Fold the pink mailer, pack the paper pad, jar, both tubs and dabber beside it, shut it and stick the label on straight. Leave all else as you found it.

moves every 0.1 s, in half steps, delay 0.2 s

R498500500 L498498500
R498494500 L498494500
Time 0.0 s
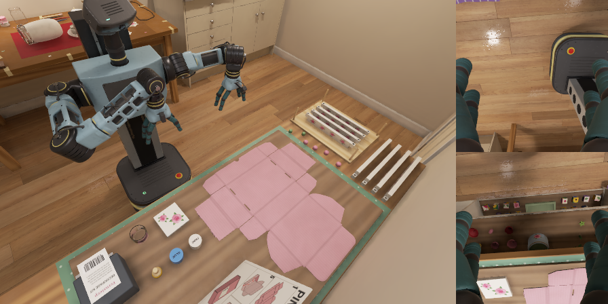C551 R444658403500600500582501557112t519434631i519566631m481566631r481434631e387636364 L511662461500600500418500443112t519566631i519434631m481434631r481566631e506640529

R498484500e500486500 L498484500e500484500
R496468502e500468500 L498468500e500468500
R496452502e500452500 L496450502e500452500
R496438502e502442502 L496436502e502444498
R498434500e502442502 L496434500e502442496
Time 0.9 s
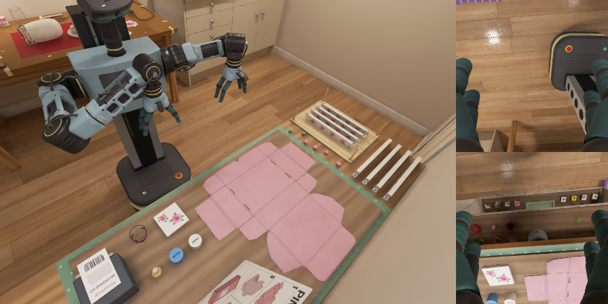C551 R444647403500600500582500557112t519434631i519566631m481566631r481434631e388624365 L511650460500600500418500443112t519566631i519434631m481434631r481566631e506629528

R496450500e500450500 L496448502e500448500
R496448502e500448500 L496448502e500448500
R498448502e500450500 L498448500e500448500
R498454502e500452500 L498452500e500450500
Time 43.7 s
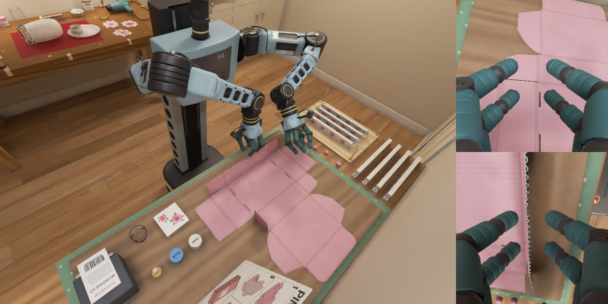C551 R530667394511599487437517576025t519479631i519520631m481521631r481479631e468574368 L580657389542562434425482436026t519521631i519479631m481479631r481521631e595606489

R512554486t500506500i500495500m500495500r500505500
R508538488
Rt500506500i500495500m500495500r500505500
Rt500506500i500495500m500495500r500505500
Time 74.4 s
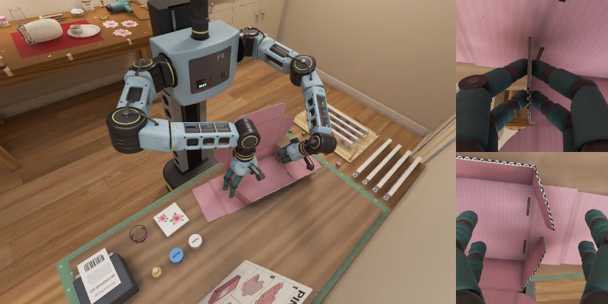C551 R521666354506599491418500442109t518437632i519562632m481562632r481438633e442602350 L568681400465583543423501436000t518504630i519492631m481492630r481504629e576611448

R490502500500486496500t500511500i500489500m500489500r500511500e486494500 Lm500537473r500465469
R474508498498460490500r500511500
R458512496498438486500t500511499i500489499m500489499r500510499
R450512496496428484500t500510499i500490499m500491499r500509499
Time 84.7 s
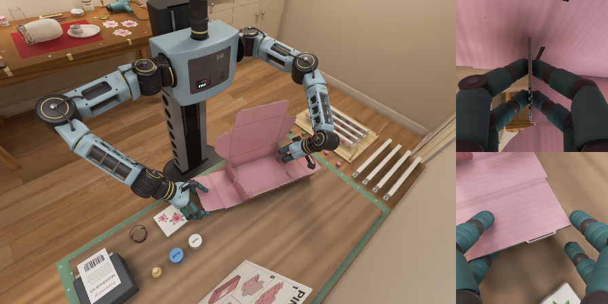C551 R487680341570571509512500401072t519456631i519544631m481544631r481457631e387611371 L568681400460583538423492437000t518504630i519492631m481492630r481504629e579611451

R572414536496476518500
R582422542496472520500
R590434550494470522500e594480432 Le502500500
R598446554492470522500t500496500i500504500m500504500r500495500
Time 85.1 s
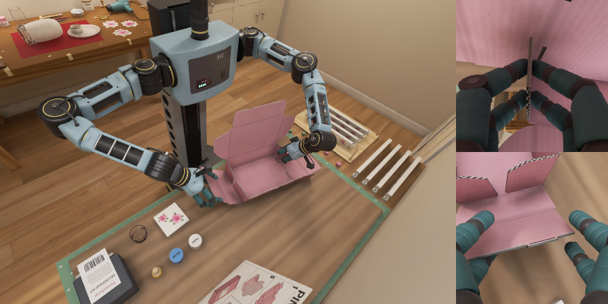C551 R498665346562577515523500403072t519456631i519544631m481544631r481456631e391610367 L568681400466585541423499436000t518504630i519492631m481491631r481503629e578610450

R606460552492472520500r500494500
R608474544494476518500t500494500i500507500m500506500r500491499
R602488534496484510500t500495500i500506500m500505500r500491499
R590500526496492506500t500494500i500507500m500507500r500489499
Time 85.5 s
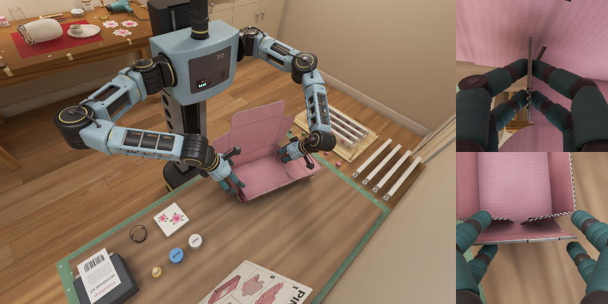C551 R514656355549585521540500408078t519453632i519547631m481547631r481453631e408607356 L568681400466585541423499437000t518504630i519492631m481491631r481503629e578610449

R572512516496498504500t500495500i500506500m500506500r500490499
R558522508496500506500t500494500i500507500m500507500r500490499
R548532504492502514500t500495500m500506500r500492499e576492494
R542538500486502524500t500493500i500507500m500507500r500492500e586486498
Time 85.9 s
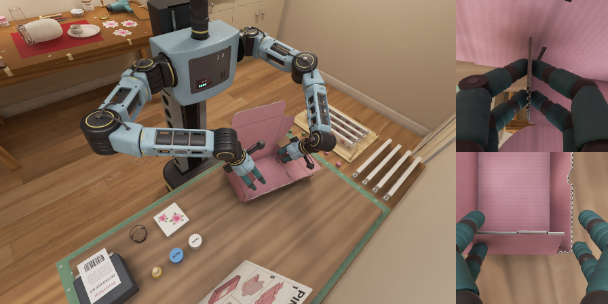C551 R528656358543588522545501411092t519446632i519554632m481554631r481441630e427605350 L568681400466585541423499436000t518504630i519492631m481491631r481503629e578609449

R538544498480502538500r500495500e606482504
R534550498474502550500r500498501e628478516
R528550500470502554500r500502501e634480527 L500506502498500498500
R520548502474500554500t500501500i500499500r500508503
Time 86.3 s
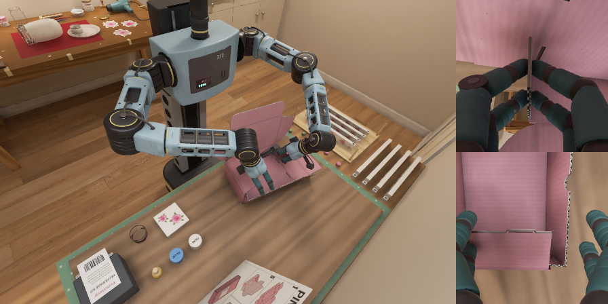C551 R535663358528595515545501411107t519438632i519561631m481561631r481430629e441603350 L568681400466585541423500436000t518504630i519492631m481491631r481503629e578609449

R510542500496498544500t500505501i500491502m500491502r500515506
R504538500518498534500t500513503i500479504m500478504r500528509
R498530500526500520500t500523503i500463502m500462502r500545509
R496522502520500512500t500525501i500461498m500460498r500551506
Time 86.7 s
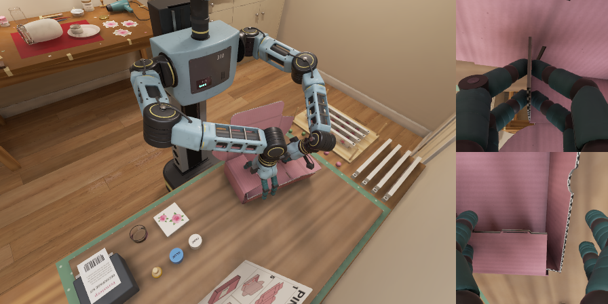C551 R538670359498600507545508411101t519441632i519558632m481558632r481428628e462601355 L568681400466585541423500436000t518504630i519492631m481492631r481504629e578610449

R494514506512500504500t500523499i500464494m500463493r500551499
R494506510506500502500t500513499i500479495m500478495
R494502512504500500500t500480497i500530497m500532498r500475495
R494502512506500502500t500481497i500537497m500542498r500466495
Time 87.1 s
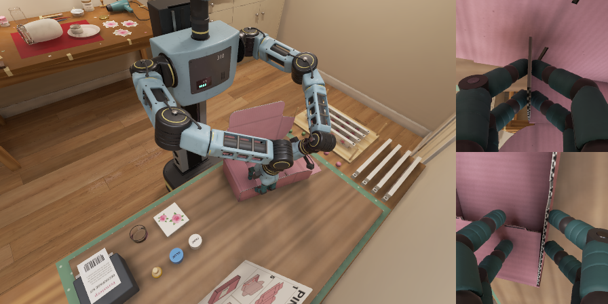C551 R537673359490598519543522412034t519470634i519520633m481517631r481476635e468606357 L568681400466585541423500437000t518504630i519492631m481491631r481503629e578610449

R494502510i500537495m500537497r500462493 Lm501536475
R494502508506500502500t500498499i500511498m500512498r500477493
Ri500499500m500499500r500487495
Ri500494502r500495498
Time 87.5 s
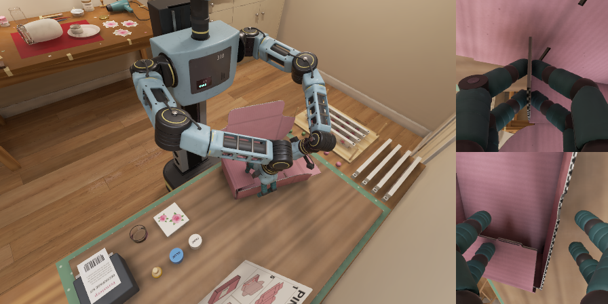C551 R537673361489597522543524413080t519453631i519549631m481549631r481451631e468606357 L568681400466585541423500437000t518504630i519492631m481491631r481503629e578609449

R498500502r500500499
Rt500499499r500503501
R498498500492500496500r500505502
R498494500484500492500t500498500i500501500m500501500r500506503
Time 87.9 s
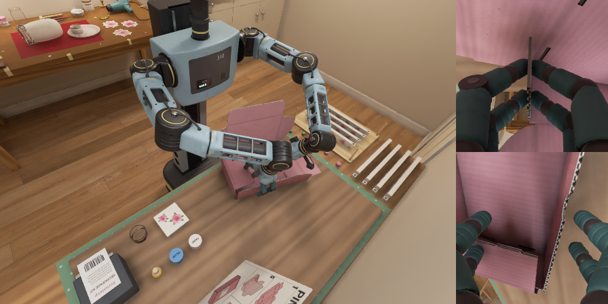C551 R536674362488597523543526413079t519453631i519548631m481548631r481440626e468607357 L568681400466585541423500437000t518504630i519492631m481491631r481503629e578609449

R498488500474500488500r500508504
R498484500464500482500t500500501i500501500m500500501r500510504
R498478502454500478500t500501500r500511504
R496478506450500476500m500499500r500512503
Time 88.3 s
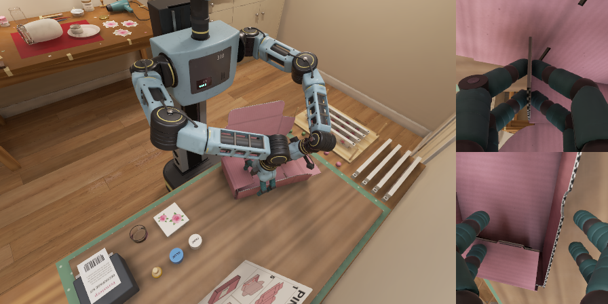C551 R536673361492598516543518412081t519451631i519548631m481548631r481442628e465605356 L568681400466585541423500437000t518504630i519492631m481491631r481503629e578609449

R496482508464500482500r500511502
R498492506480498488500
Rr500507501
hold
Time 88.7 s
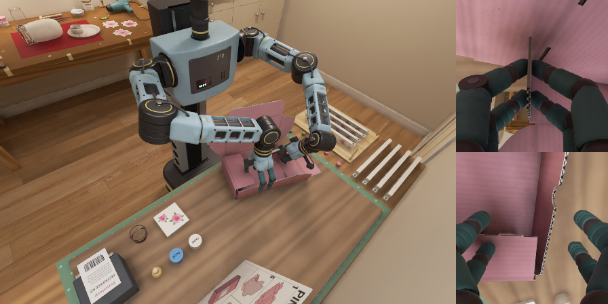C551 R536669362505599489544488411080t519452631i519549631m481548631r481452632e460598355 L568681400466585541423500437000t518504630i519492631m481491631r481503629e578610449

R500500500500500500500
Rr500503500
R486500506498518500500r500502500
R462500514492548498500r500501500
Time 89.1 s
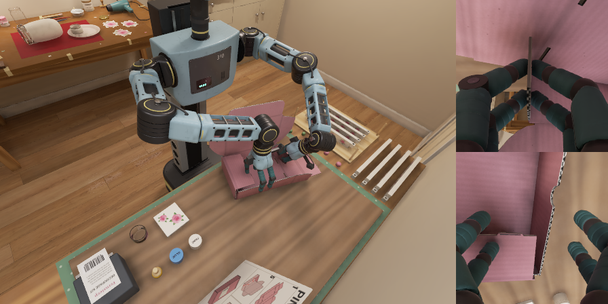C551 R536669362506599487544486411080t519452631i519549631m481548631r481455632e459597354 L568681400466585541423500437000t518504630i519492631m481491631r481503629e578610449

R444498518488578498500t500502500i500497500m500496500r500501499
R442498514488600498500t500508500i500489500m500488500r500507499e488480500
R448500508492612500500t500516500i500476499m500476499r500518498e498486502
R452502506496616500500t500525497i500463494m500464493r500532493e500490502
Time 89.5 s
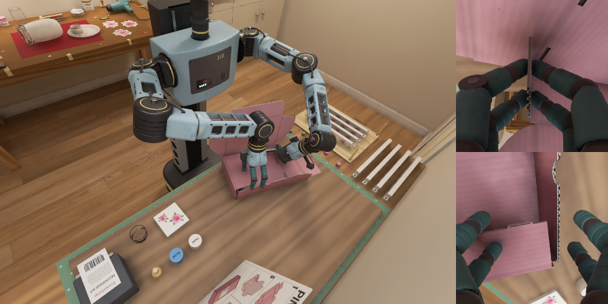C551 R530668363503598482516482403078t519453631i519547631m481546631r481460631e457596354 L568681400466585541423500437000t518504630i519492631m481491631r481503629e578610449

R454502510498618500500t500496500i500505500m500507500r500489500
R452502514500620500500r500478501
R454504520506616494500t500482500r500468501
R456508524514608486500t500493500r500475499
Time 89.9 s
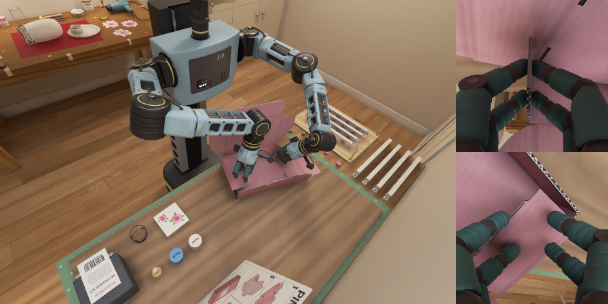C551 R522668365491598482452480415046t519466631i519528631m481527630r481475630e456593354 L568681400466585541423500437000t518504630i519492631m481491631r481503629e578609449

R462516524522590470500t500498500r500483498
R470524520528562452500
R480528514526536448500t500505493i500497492m500496492r500505500e382534488
R494528510518516458500t500505494m500496492r500515494
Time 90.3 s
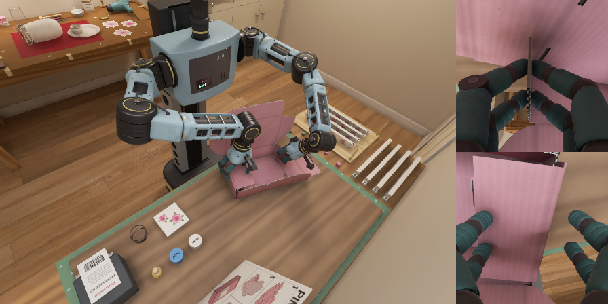C551 R515670369495600497410494456073t519454631i519543631m481544631r481446630e448595352 L568681400466585541423500437000t518504630i519492631m481491631r481503629e578609449

R504526508510506476500t500506492i500496491m500496491r500516492
R508526506t500509497i500488497m500488497r500516502 Lr501465468
R506526504500500502500t500519493i500473491m500473491r500530501
R506524502498500506500t500526488i500463482m500463482r500543494
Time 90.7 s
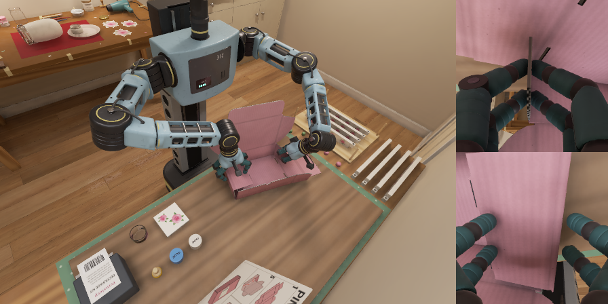C551 R514674370518598506407519467063t519460624i519539623m481539623r481457625e433600350 L568681400466585541423500437000t518504630i519492631m481491631r481503629e578609449

R506526504496500508500i500469482m500469482r500543489
R508524504498498506500t500510492i500481485m500481485r500530489
R510518508498498504500t500492497i500507493m500507493r500486494 Lm501539474r501467470
R500494504500500500500t500481502i500523501m500522501r500481483 L500500502500500500500
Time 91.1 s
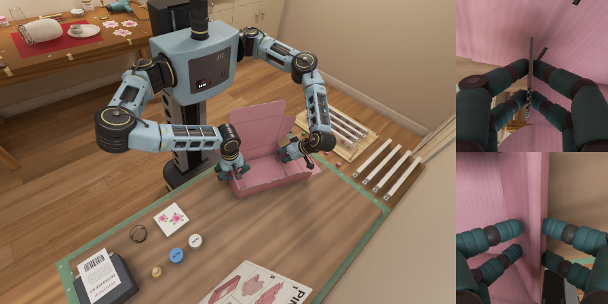C551 R514678370515599506407516468014t518485613i519515615m481515615r481483627e435602350 L568681400467585541422500437000t518504630i519492631m481490631r481502628e578609449

Rt500480505i500526503m500525503r500478481
R496490498t500489505i500523504m500522505r500485484 L500500502
Ri500507503m500507503r500490492
Ri500503502m500503502r500491504
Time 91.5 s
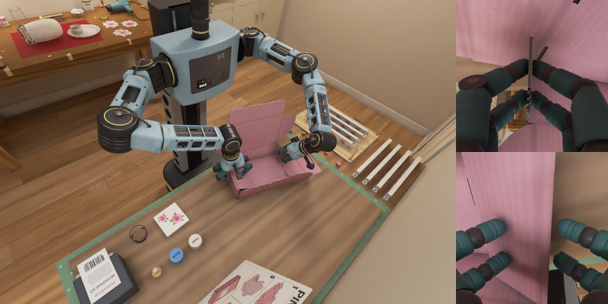C551 R515679371515599506407516468042t519471614i519529613m481529612r481471614e435602350 L568681400466584542422500438000t518504630i519492631m481491631r481503629e578610449

Ri500501501r500491508
R500502502m500501500
R502510504498498502500m500499500r500495504
R504520506496498504500t500501500i500498500m500498500r500503499
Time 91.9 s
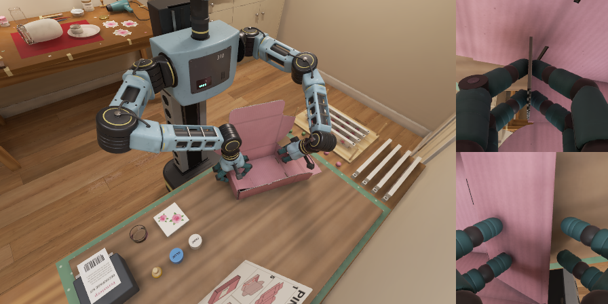C551 R515679370515599505407516468050t519467616i519533616m481533616r481471613e435602350 L568681400466584542422500437000t518504630i519492631m481491631r481503629e578609449

R504524506496498508500t500504499i500493498m500493498r500508496
R502526504496500510500
R500524502496500514500
R498522502494500516500t500503498i500497498m500497498
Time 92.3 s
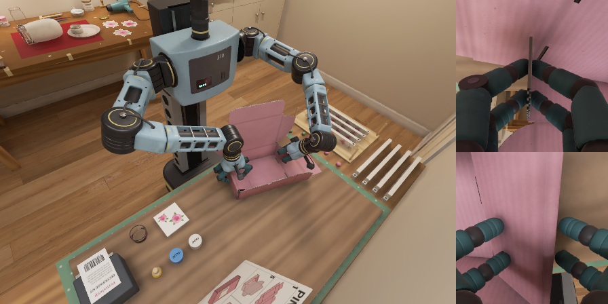C551 R515682371512599504407513466044t519469616i519529615m481529615r481472613e438603350 L568681400466585542422500437000t518504630i519492631m481491631r481503629e578609449

R498520500494500516500t500503498i500498498m500498498
R496520500494500514500t500503498i500498498m500498498
R494522500496500512500t500502498i500498498m500498498r500502499
R492522500496500508500i500498498m500498498
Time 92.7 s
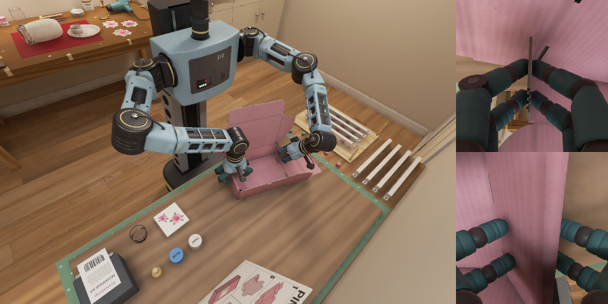C551 R515685371503600501406503466036t519473613i519525613m481525613r481476611e444603350 L568681400466585542422500437000t518504630i519492631m481491631r481503629e578609449

R492520498496500506500t500502498i500497498m500498498r500503498
R490516496500500500500t500502498i500498498m500498498
R486514488504500486500t500503496i500497496m500497496r500504497
R484510484508500478500t500503497m500497497
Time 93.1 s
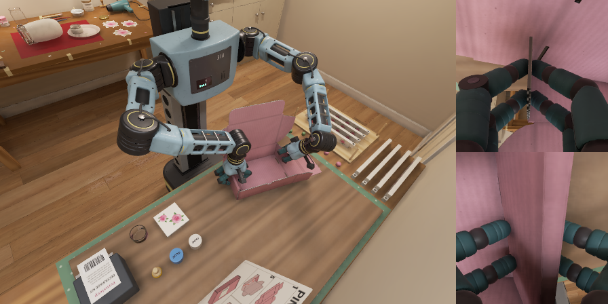C551 R514689370498600499406498466031t519475611i519523611m481523611r481478609e447604351 L568681400466585542422500437000t518504630i519492631m481491631r481503629e578609449

R488506486t500505498i500495497m500495497r500506499
R492502492504500488500r500507499 Lm501536475
R496498496504500486500t500504498i500496498m500496498r500507498 Lt500474482m501534476r501463468
R498496498504500484500i500497498m500497498r500507497
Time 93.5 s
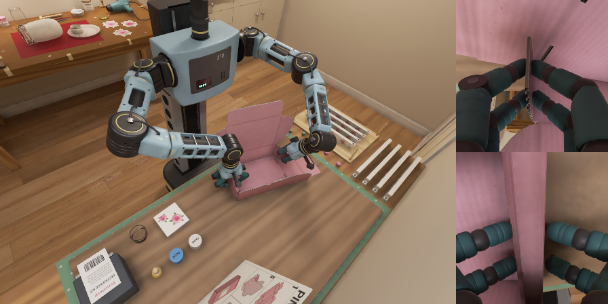C551 R512690368507600503406508466025t519478609i519519607m481519607r481480607e440606350 L568681400466585541422500437000t518504630i519492631m481493631r481506629e578609449

Rt500503498i500497498m500497498r500507497
Rt500503498r500508496
Rt500504498i500497499m500497499
Rm500496499r500509496
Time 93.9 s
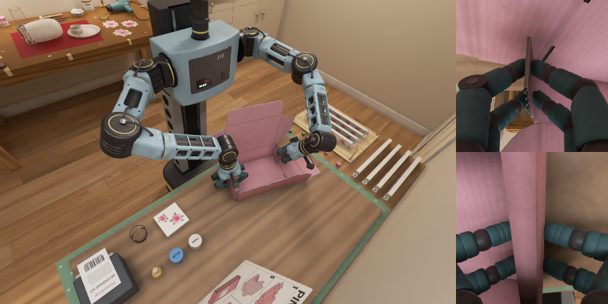C551 R513690368514599505407515467020t519480608i519516606m481517606r481481608e436607350 L568681400466584541423500437000t518504630i519492631m481494631r481506630e578610449

Rt500504498i500496498m500496498r500509495
Rt500504498m500495498r500510495
Rt500505497i500495497m500495497r500511494
R496506500498500504500m500494497r500511493
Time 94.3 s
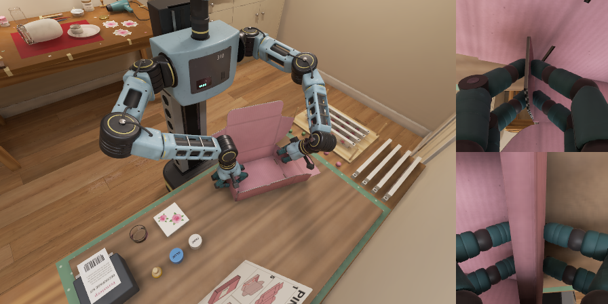C551 R513690368514599505407515467019t519480608i519516606m481516606r481482608e435607350 L568681400466584541423500437000t518504630i519492631m481494631r481506630e578610449

R496516500496500510500t500505497i500494496m500494496
R496520500494500518500t500505497m500493496r500512492
R496520500492500524500i500494496m500493496
R496520500492500522500i500493496m500493496 Lm501533476r501462466
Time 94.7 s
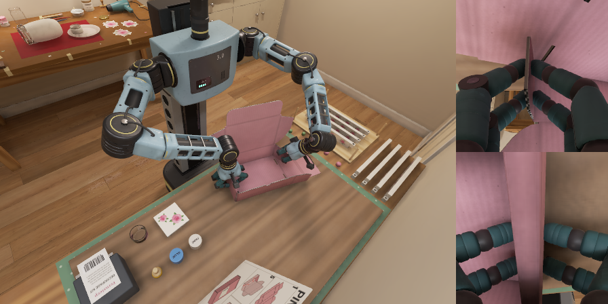C551 R512691368511599503406512467017t519482607i519515605m481516606r481483606e437607350 L568681400466585541423500436000t518504630i519492631m481494631r481506630e578609449

Rt500506496m500492495
Ri500492495m500491494r500511495
Rt500506496i500491495m500490494
hold
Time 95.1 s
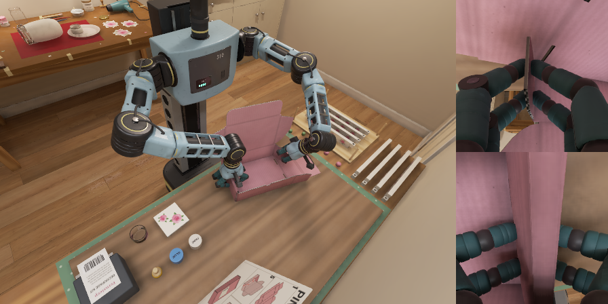C551 R512691368502600500406501467017t519483607i519515605m481516606r481484604e443606350 L568681400466585541423500436000t518504630i519492631m481494631r481506629e578610449

Rt500507495i500490494m500489493r500512495
hold
R498516500i500489493r500512494
R498518500500500506500i500490493r500511495e518500502
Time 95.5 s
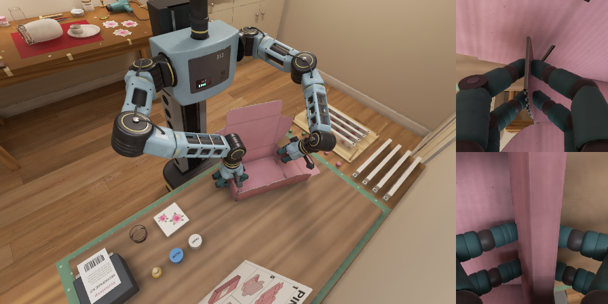C551 R512691368501600499406501467015t519484607i519515605m481515605r481485603e444606350 L568681400466585541423500437000t518504630i519492631m481494631r481506629e578610449

R500518500498500512500t500503497i500494497m500493497r500507498
R500520500496498516500t500500498i500497499m500497499r500504500
Rt500499499i500500501m500499500r500502502
Rt500498500i500500502m500500501r500500503
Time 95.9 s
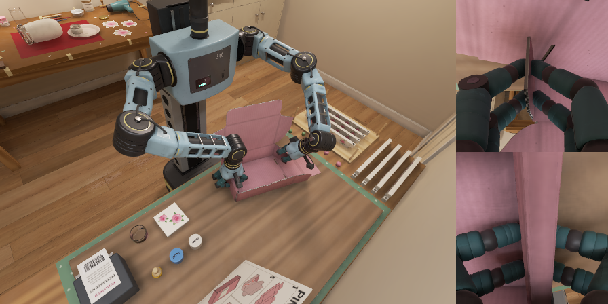C551 R511692368499600499406499467011t519486606i519513604m481514604r481488602e445605350 L567681400466585541423500437000t518504630i519492631m481494631r481506629e578609449

Ri500501502m500500502
R500512502498500502500t500499500m500500501r500499503
R500506502t500499500i500501501m500500501
Rm500500501r500499503
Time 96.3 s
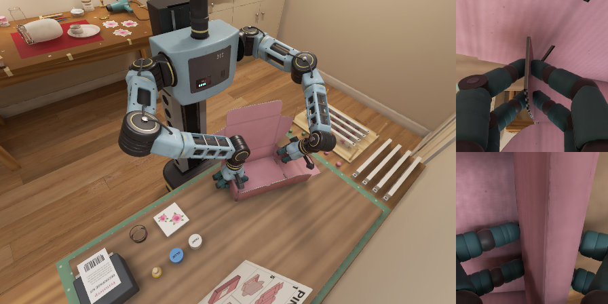C551 R512693368494600498406494467016t519483607i519515605m481516605r481487603e448606351 L568681400466585541423500437000t518504630i519492631m481494631r481506629e578609449

Rt500499500
hold
Ri500501500m500501500
Rt500502500i500498500m500498500r500503501
hold
Ri500498500
R500500502r500502500 L500500502500500500500
hold
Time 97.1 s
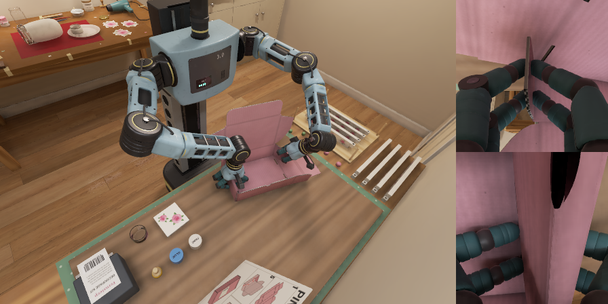C551 R512694368493600497406493467016t519483607i519515607m481516607r481486606e449606351 L568681400466585541423500437000t518504630i519492631m481493631r481506629e578609449

hold
Lt500474483i501540466m501534476r501461464
hold
hold
R500504502
hold
R498504504
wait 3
R500508502i500499500m500499500
R500512502r500501500
R498512502i500500501r500501501
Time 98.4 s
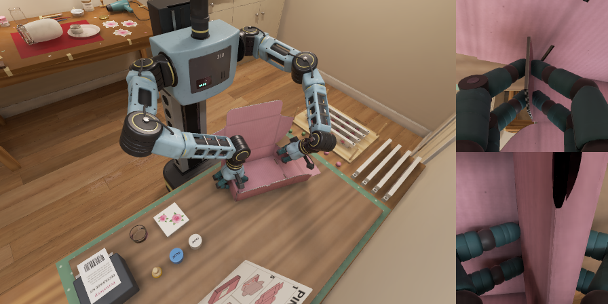C551 R512694368493600497406493467016t519483607i519515607m481516607r481486606e449606351 L568681400466585541423500436000t518504630i519492631m481493631r481505629e578609449

R498512502t500499500
Rt500499501r500500502
hold
Rm500499500
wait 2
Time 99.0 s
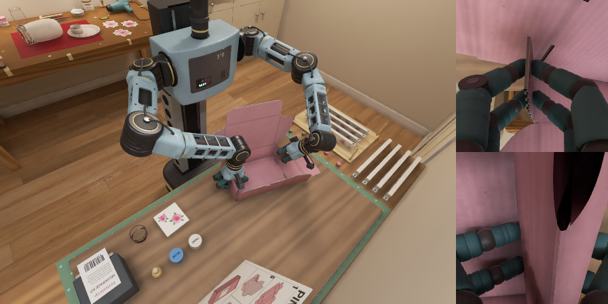C551 R512694368493600497406493467016t519484607i519516608m481516607r481486607e449606351 L568681400466585541423500436000t518504630i519492631m481493631r481505629e578609449

R498512502
R498514502
hold
hold
Lt500475483i501540466m501534475r501461463
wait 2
R498496494504498488500i500500499m500500501r500500501 Li501540466m501534475r501462464
R498480488508496478500t500497502i500502501m500501501r500497502
R498476486510496474500t500497502i500503501m500503501r500495502 Li501540466m501534476r501462465
R498478490508498476500t500504501i500501501m500501501r500499501 Li501540466m501534476r501462465
Rt500504501r500500501 Li501540466m501534475r501461463
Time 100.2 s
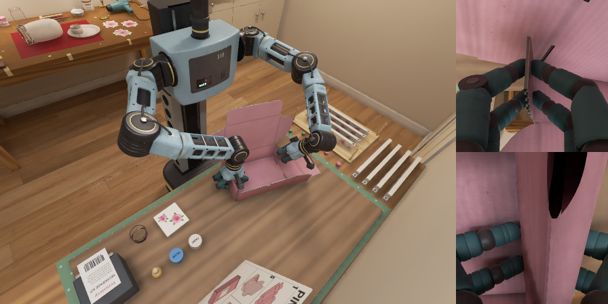C551 R512693367498600499406497466018t519483608i519517608m481517608r481485608e446606350 L568681400466585541423500436000t518504630i519492631m481493631r481505629e578609449

Rt500502498i500495498m500496498r500506497 Li501540466m501535475r501461464
R500496502t500507494i500487492m500487492r500513491 Li501540466m501534475r501462464
Rt500512489i500481485m500481485r500519484 Li501540466m501535475r501462465
Ri500483486m500483486r500518484 Li501540466m501534475r501462465
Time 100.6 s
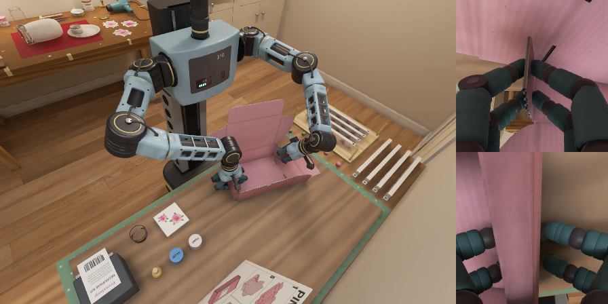C551 R512691366508600502407508465019t519483610i519518609m481518609r481482609e439606350 L568681399466585541423500436000t518504630i519492631m481493631r481505629e578609449

R500498502502500498500t500511493i500485490m500485490r500516488 Li501540466m501536474r501462465
R500496502504498492500i500487491 Li501540466m501536474r501462465
R502494502506498486500r500516488 Li501540466m501536474r501463465
Li501540466m501536474r501462465
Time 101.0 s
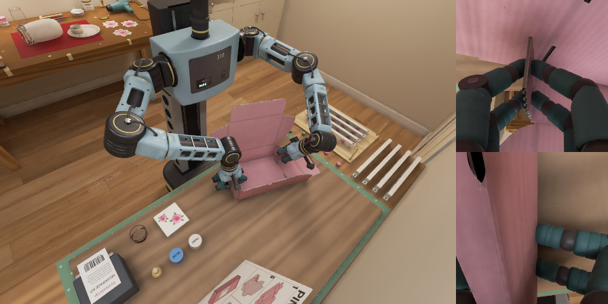C551 R512691366508600503407509465003t519489605i519508604m481509603r481490605e439606350 L568681400466585541423500437000t518504630i519492631m481492631r481504629e578609449

R500496502502500492500i500486489m500486489r500517485 Li501540466m501536474r501463465
Lt499475484i501540466m501536474r501463465
Li501540466m501536474r501463465
Li501540466m501536474r501463465
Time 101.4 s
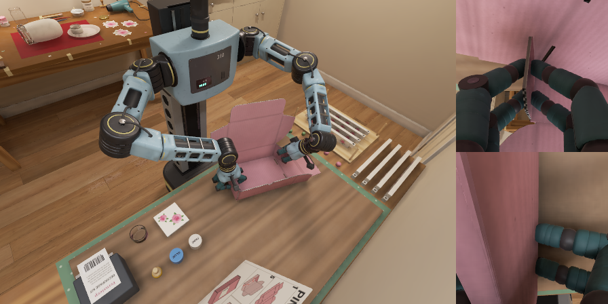C551 R512690366514599505407515465003t519489607i519509605m481509605r481490607e435606350 L568681400466585541423500437000t518504630i519492631m481492631r481504629e578609449

Lt500475484i501540466m501536473r501463465
Li501540466m501536473r501463465
Li501540466m501536473r501463465
R500502502500500500500 Li501540466m501536473r501463465
R500512502498500506500 L500504500
R500518502494500514500t500510491i500487490r500517483 L500506500
R500518502490500522500
R500512502490500522500
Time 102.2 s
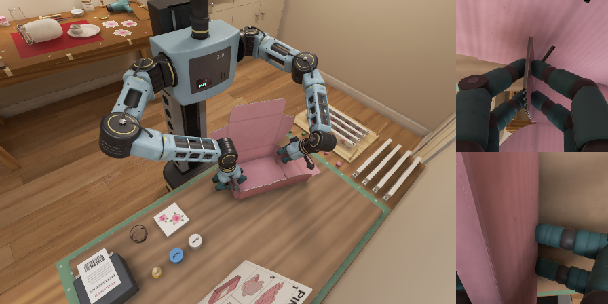C551 R512691366513599505407514465003t519489607i519509605m481509605r481490607e436607350 L568681400466585541423500437000t518504630i519492631m481492631r481504629e578609449

R500506502494500516500 Li501540466m501536473r501463466
hold
hold
hold
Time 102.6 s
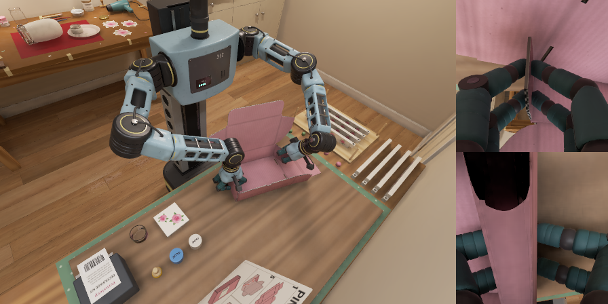C551 R512693366502600501406502465003t519490606i519509605m481509605r481490606e443607350 L568681399466585541423500437000t518504630i519492631m481493631r481505629e577610448

R500508500494500510500t500508494i500487491m500487489r500515487
R500512500492500516500t500505496i500491494m500490493r500512491
R500510502494500516500t500503498i500494496m500493495r500509493
R500508502t500502498i500496497m500495496r500507494
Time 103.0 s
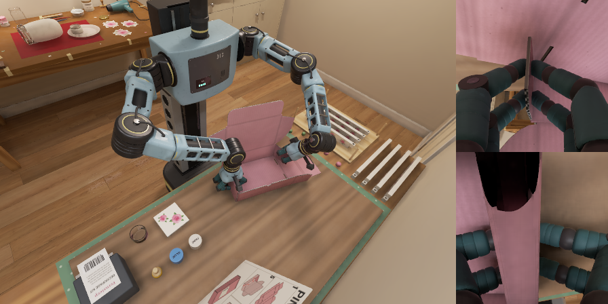C551 R512693366500600500406500465003t519490606i519509606m481509606r481490606e444607350 L568681399466585541423500437000t518504630i519492631m481493631r481505629e577610448

Rt500502499i500497498m500496497r500506496
Rt500501499i500498499m500497498r500505496
Ri500499500m500498499r500505497
Rt500501500
Ri500499500m500499499r500504498
Rt500501500
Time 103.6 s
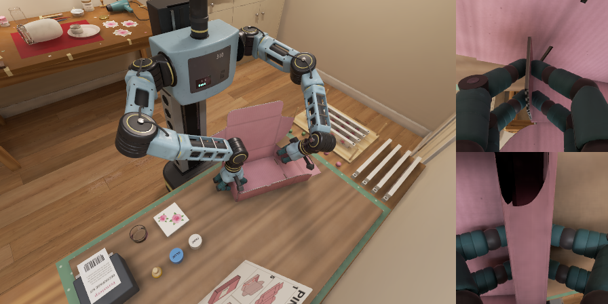C551 R511694366496600499406496465006t519488607i519510607m481510607r481489607e446607350 L568681399467585541423500437000t518504630i519492631m481493631r481505629e577610448

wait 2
R500506504500500500500t500504497i500494496m500493495r500508494 L502504504t500487493i501524486m501520489r501478486
R500502504502500492500t500508494i500488490m500487489r500514488 L504500504t499500500i500499500m500501500r500501500
Rt500511491i500485486m500484485r500517484 L508494502t500502500i500498500m500498500r500502500
Rt500510492 L514482500t500504500i500496500m500496500r500503500
R498502504500498500500m500485486 L518458490t501512500i500491499m500490499r500510500
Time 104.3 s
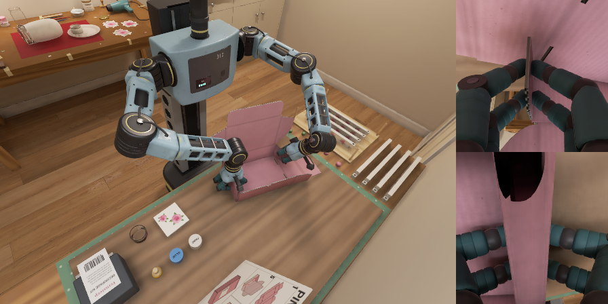C551 R512694366498600499406498465004t519489606i519509606m481509606r481490606e445607350 L568681399466585541423500437000t518505630i519491631m481492631r481506629e577610448

R498502500 L524436484494500498500t501519500i500484499m500484499r500519500
R500500482500490500500 L528420482474500490500t501515501i500489500m500487500r500516501
R502498462500482500500t500509493 L534418490452504484500t500505500i500497500m500495500r500505501
R506498442500472500500 L532436502444520486500t500511500i500490500m500488500r500511501
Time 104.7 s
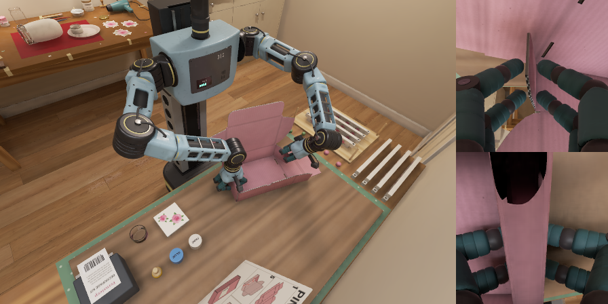C551 R512694366500600500406500465003t519490606i519509606m481509606r481490606e444607350 L571676398466585540423499437018t518516631i519482631m481483631r481516630e577607448

R510498428500466500500 L532460512450540494500t500520500i500481500m500480500r500519500
R512498422500464500500 L532482514456558498500i500481500r500519500
R514500420498464500500e516500502 L534494510460566500500
R514500428498466498500 L534502506460568500500
